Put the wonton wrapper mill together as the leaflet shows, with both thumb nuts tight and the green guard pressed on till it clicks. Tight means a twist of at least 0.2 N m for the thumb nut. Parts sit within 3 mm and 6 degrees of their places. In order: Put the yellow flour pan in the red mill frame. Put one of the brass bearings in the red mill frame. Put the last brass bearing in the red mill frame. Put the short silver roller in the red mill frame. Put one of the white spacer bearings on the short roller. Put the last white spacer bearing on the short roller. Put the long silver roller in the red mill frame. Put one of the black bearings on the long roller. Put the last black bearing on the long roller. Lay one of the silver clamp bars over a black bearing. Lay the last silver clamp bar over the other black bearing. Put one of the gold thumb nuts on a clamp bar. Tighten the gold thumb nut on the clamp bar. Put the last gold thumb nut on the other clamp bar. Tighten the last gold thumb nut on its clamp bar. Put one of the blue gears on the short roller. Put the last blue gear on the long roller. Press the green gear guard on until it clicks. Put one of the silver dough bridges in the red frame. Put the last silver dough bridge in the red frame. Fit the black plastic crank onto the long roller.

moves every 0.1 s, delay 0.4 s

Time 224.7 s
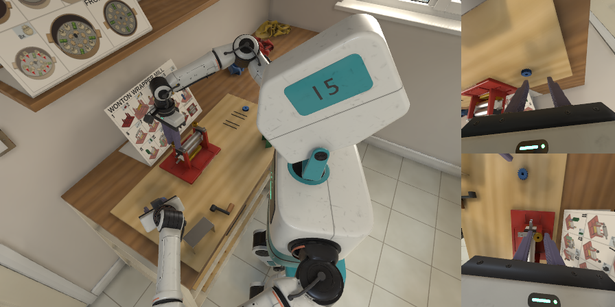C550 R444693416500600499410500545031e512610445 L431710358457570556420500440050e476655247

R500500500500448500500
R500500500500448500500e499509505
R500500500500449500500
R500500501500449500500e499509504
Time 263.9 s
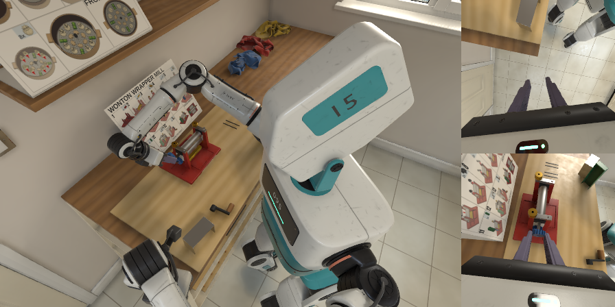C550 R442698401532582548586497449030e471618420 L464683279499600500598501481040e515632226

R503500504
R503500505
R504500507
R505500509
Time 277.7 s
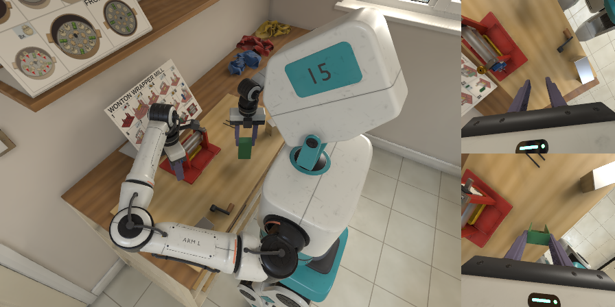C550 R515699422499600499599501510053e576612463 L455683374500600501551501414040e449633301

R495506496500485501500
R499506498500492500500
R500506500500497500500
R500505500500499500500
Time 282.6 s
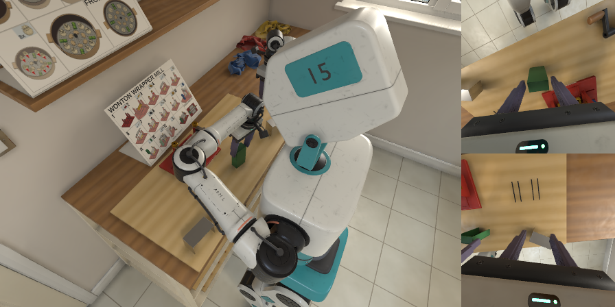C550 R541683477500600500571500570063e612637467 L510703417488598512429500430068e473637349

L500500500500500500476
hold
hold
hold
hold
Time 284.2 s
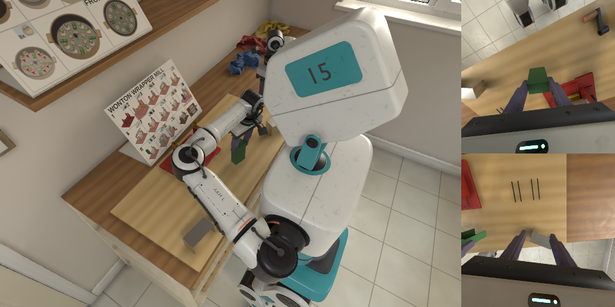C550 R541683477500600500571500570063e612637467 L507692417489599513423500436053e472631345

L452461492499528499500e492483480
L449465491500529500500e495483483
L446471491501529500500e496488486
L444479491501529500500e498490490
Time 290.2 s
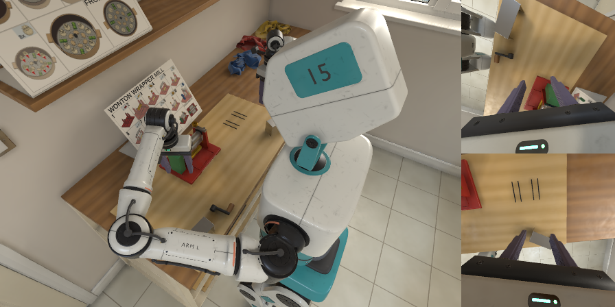C550 R541683477500600500571500570063e612637467 L459685372504599509401505489089e448636290

L520523454496476500500e509506463
L515522464497483500500
L510519476498489499500
L506514486499494500500
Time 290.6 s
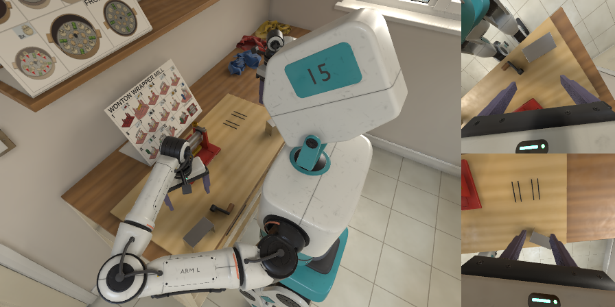C550 R541683477500600500571500570063e612637467 L469693347501600503419503442118e451637270

L503510494499497500500
L501506498
hold
L501501500
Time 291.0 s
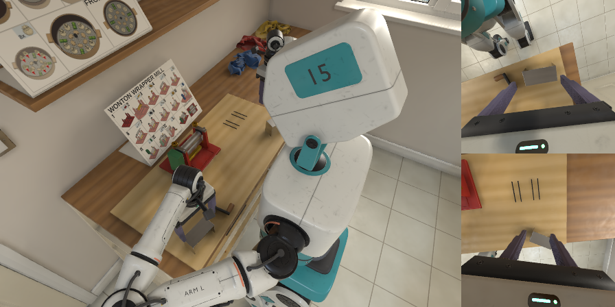C550 R541683477500600500571500570063e612637467 L475702333500600501435501424118e454640260

hold
hold
hold
L499505499500499500500
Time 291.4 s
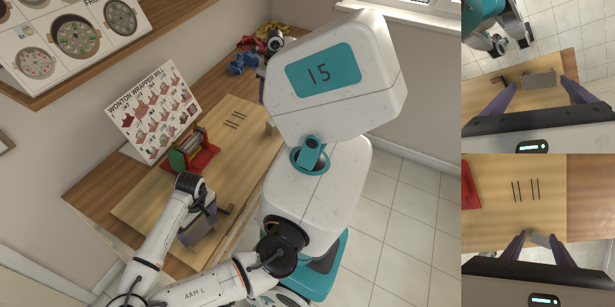C550 R541683477500600500571500570063e612637467 L475704332500600500436500423118e454641260

L499511499
L499517499
L499520499
L500517500
L500511500
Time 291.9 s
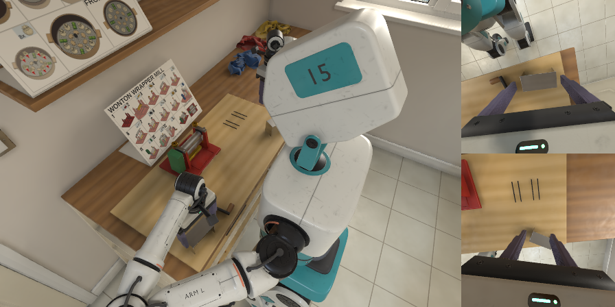C550 R541683477500600500571500570063e612637467 L475707332500600500437500422118e454642260

L500507500
L500504500
hold
hold
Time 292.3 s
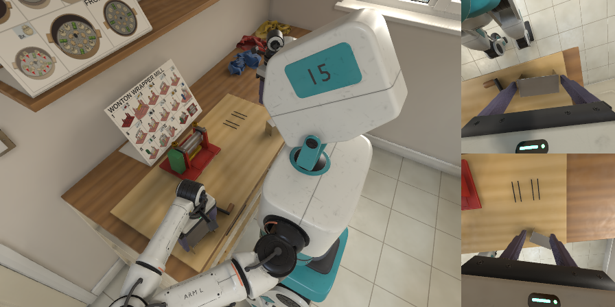C550 R541683477500600500571500570063e612637467 L475714332500600500437500422118e454646260

L500500500500500500476
hold
hold
hold
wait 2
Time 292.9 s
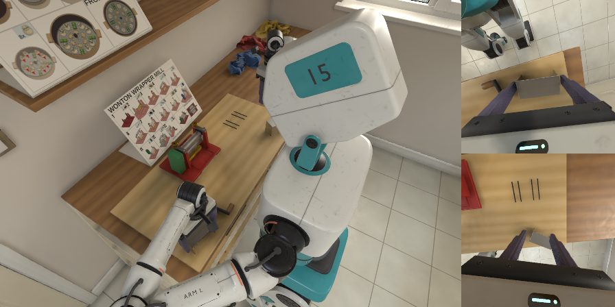C550 R541683477500600500571500570063e612637467 L475715332500600500437500422118e454646260

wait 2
L500492501
L500482503
L499468512
L498457523500499500500
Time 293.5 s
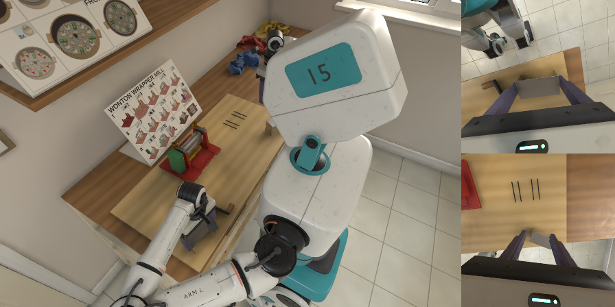C550 R541683477500600500571500570063e612637467 L475715332500600500437500422104e454646260

L498454534500498500500e491474538
L498455542e493470545
L497457546500498500500
L497460548
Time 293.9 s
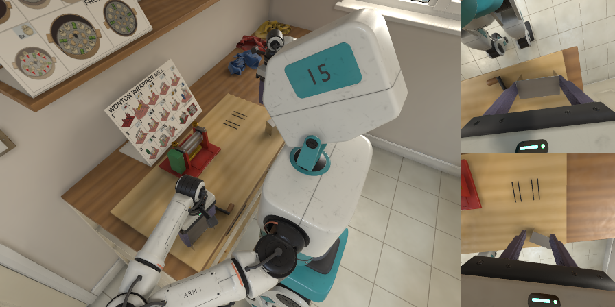C550 R541683477500600500571500570063e612637467 L475705336500600500437500422104e452640266

L497464551501498501500
L497466553501497501500
L497469555
L497474556501498500500e520475549
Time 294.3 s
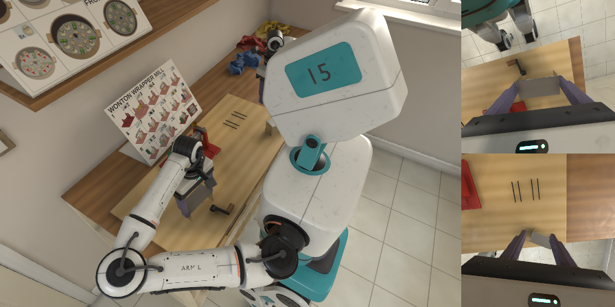C550 R541683477500600500571500570063e612637467 L474685354501600499439500420104e450628287

L496480558501497501500e525477549
L495486560501497501500e527488553
L495499561501498501500
L495513559502498501500
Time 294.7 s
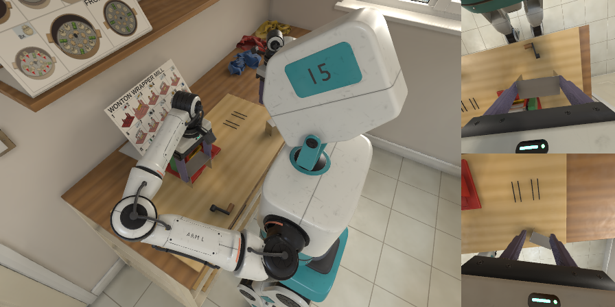C550 R541683477500600500571500570063e612637467 L473670378501600499442500419104e456619311

L496529549502498502500
L496540537501498502500
L496541524501498501500
L497537514
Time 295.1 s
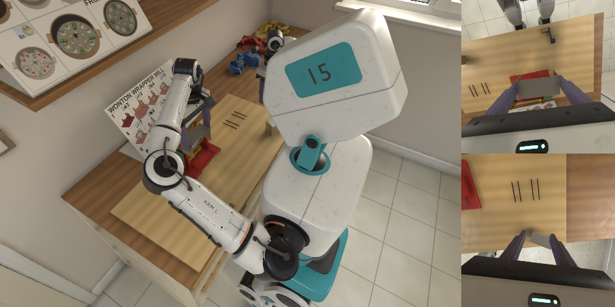C550 R541683477500600500571500570063e612637467 L471667405501600499445500416104e469618336

L497537507
R500500500 L499537503
L499535501500499500500
L499532501
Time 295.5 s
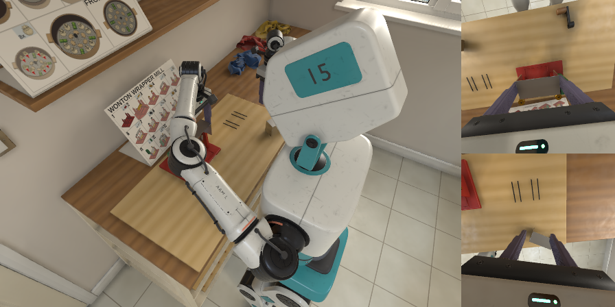C550 R541684477500600500571500570063e612637467 L470683419500600499447500415104e474627346

L500526500
L500520500
L499513499
L500508500
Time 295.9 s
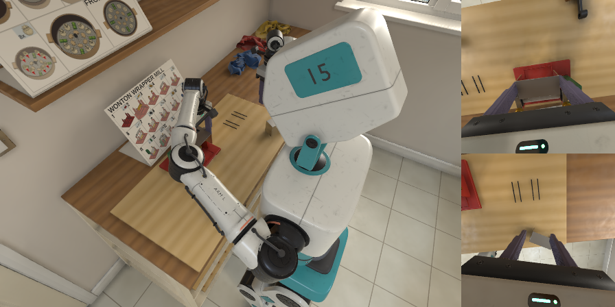C550 R541684477500600500571500570063e612637467 L470699421500600500448500414104e471635346

L501504500
L501503500
hold
hold
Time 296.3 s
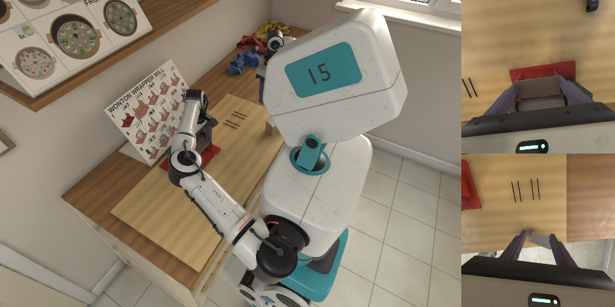C550 R541684477500600500571500570063e612637467 L470707421500600500448500414104e470638346

hold
L500500500
hold
hold
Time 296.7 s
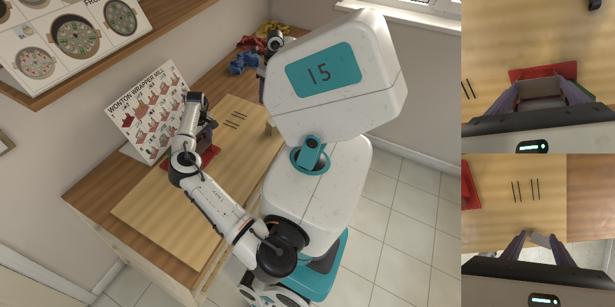C550 R541684477500600500571500570063e612637467 L470709421500600500448500414104e470639346

L500499500
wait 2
L500501499
L500503498501499501500
L500505499
L500505500500500500500
L500504500
L500502500
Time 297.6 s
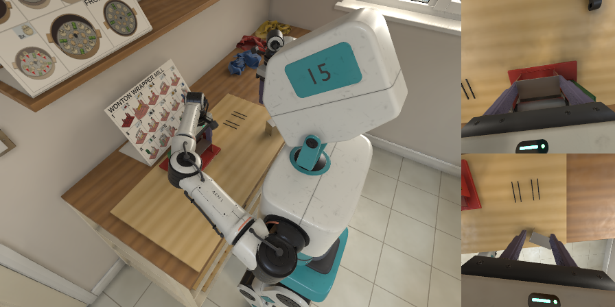C550 R541684477500600500571500570063e612637467 L470710421500600500449500414104e470639345

L500501500
hold
hold
L500501500500500500514
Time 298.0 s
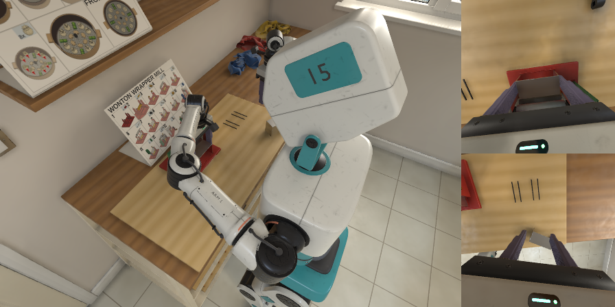C550 R541684477500600500571500570063e612637467 L470711421500600500449500414104e470640345

L500501500500500500508
hold
hold
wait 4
R506500497500501500540 L500493500
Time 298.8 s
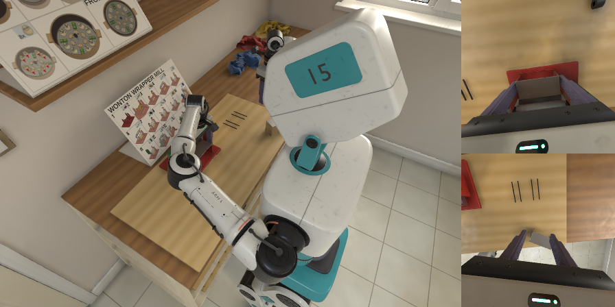C550 R541684477500600500571500570063e612637467 L470712421500600500449500414112e470640346

R514503494500504500540 L500484499
R525516490500508500540 L500472498
R532529486500512500540 L499462496
R529535488500513500526 L494456483
R521535491500511500500 L489456468e481478471
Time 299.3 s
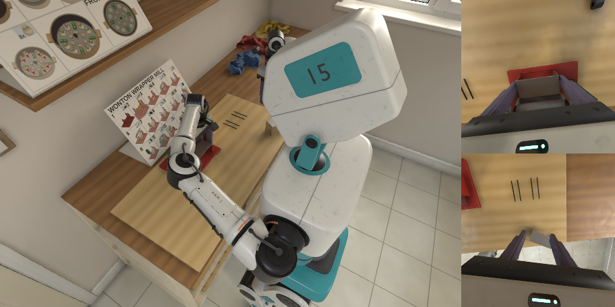C550 R544684475500600500573500568071e615639467 L470709420500600500449500414112e470638345

R511528494500508499500 L485463455e474483459
R505519497500504499500 L483472448e473487451
R502511499500502500500 L481481444e476489447
R501506500 L481489442e479495446
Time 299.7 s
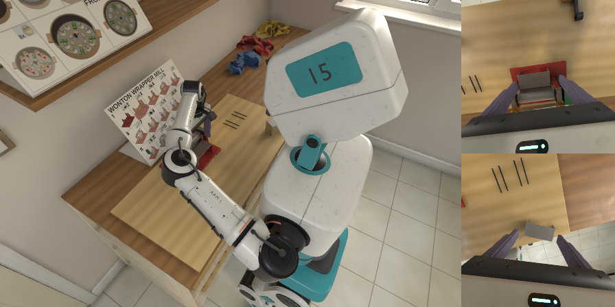C550 R556698470499600500584500554109e627656461 L467690413499600501449500414112e465629338

L483496448
R499501500 L486501457
L491505470
L494507482
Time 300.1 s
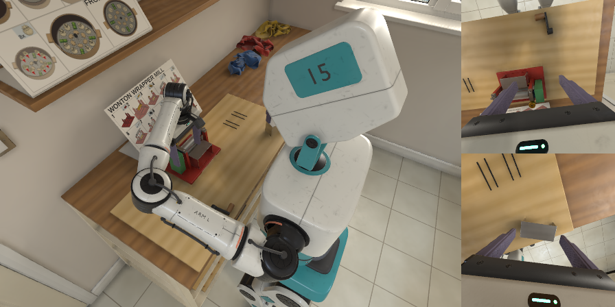C550 R557704470500600500587500550119e629659459 L459681389499600501449501414112e454624314

L497507491
L499506496
hold
hold
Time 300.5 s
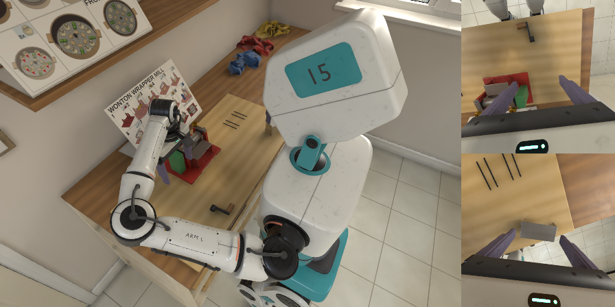C550 R557705470500600500587500550119e629659459 L455682375499600501449501414112e451626300

L500500500
hold
hold
R500505500
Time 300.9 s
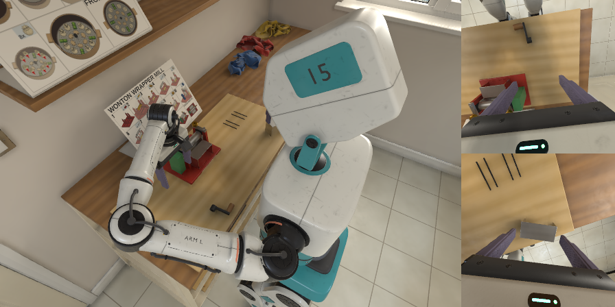C550 R557705470500600500587500550119e628659459 L454683374500600500449500414112e451627299

R500511499
R501517499
R500520500
R500517500
R500512500
R500507500500500500500
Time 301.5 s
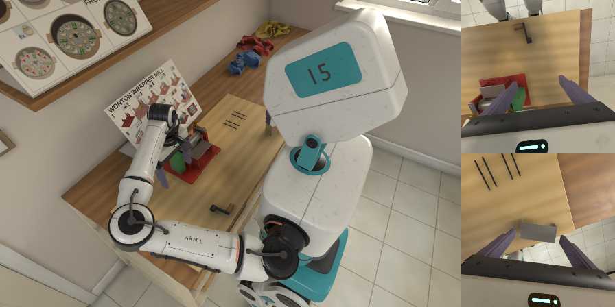C550 R557708470500600500587500550119e629660459 L454683374500600500449500414112e451627299

R500504500
hold
hold
R500500500500500500475
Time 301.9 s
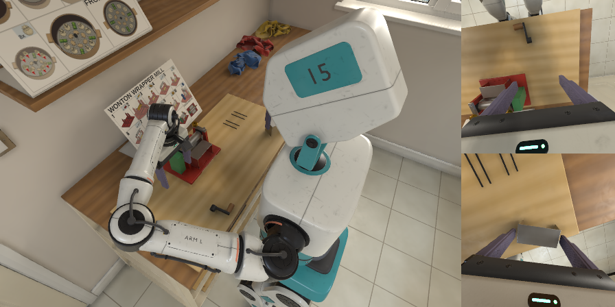C550 R557715470500600500587500550119e630661458 L454683374500600500449500414112e451627299

hold
hold
hold
hold
hold
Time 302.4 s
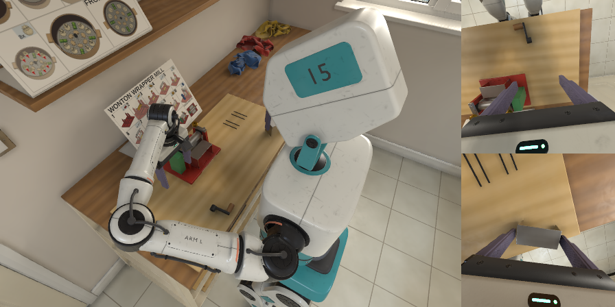C550 R557715470500600500587500550119e630661458 L454683374500600500449500414112e451627299

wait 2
R499492500
R495484498500497500500
R476483492500489500500
R457487487500480500500
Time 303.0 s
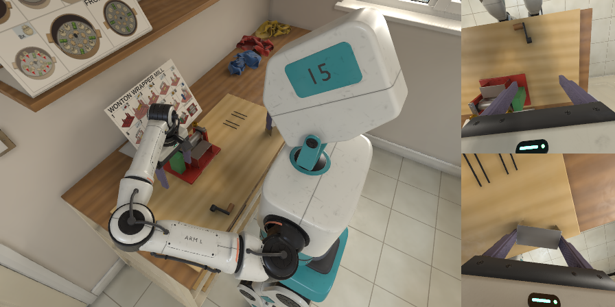C550 R557715470500600500587500550104e630661458 L454683374500600500449500414112e451627299

R447494485500474500500
R447501484500473500500e448454518
R457507486500479501500e455468510
R469511489499486502500e468478504
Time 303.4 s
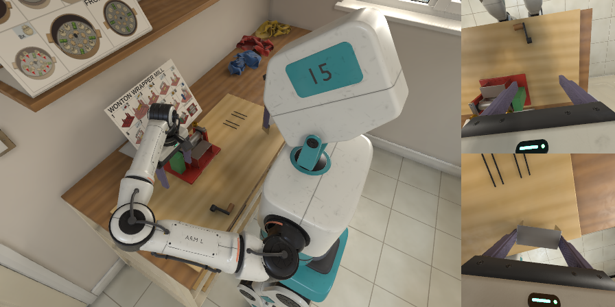C550 R547709466501600500577499564104e621649464 L455683374500600500449500414112e451627300

R482509496500492502500e482487501
R494509498
R499507500
R500505500
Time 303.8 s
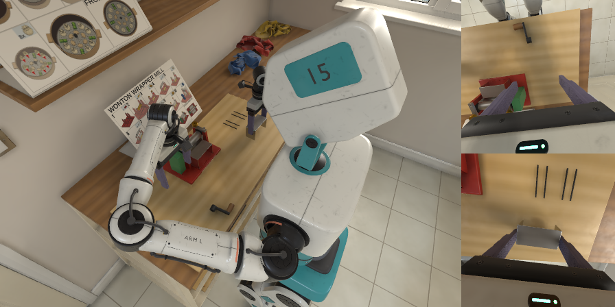C550 R528712461501600500553499585104e601632469 L454684374500600500449500414112e451627300

hold
hold
hold
R500500500500499500514
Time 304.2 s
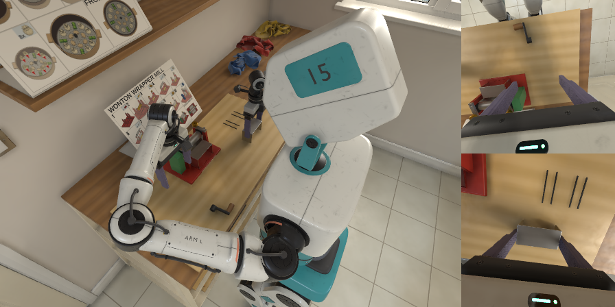C550 R526715460500600500551500586104e599631470 L455683374500600500449500414112e451627300

R500500500500499500509
hold
hold
hold
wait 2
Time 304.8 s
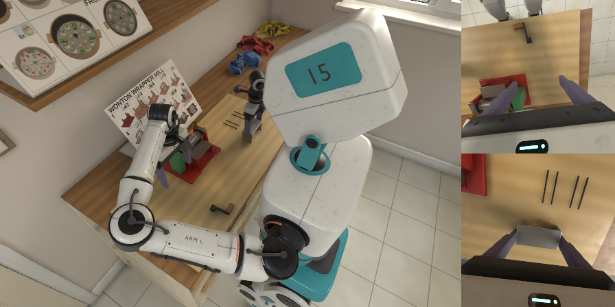C550 R526715460500600500550500587117e599631470 L454683374500600500449500414112e451627299

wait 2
R500494500
R500485500500501500500
R503473500500502500500
R509464501500503500500
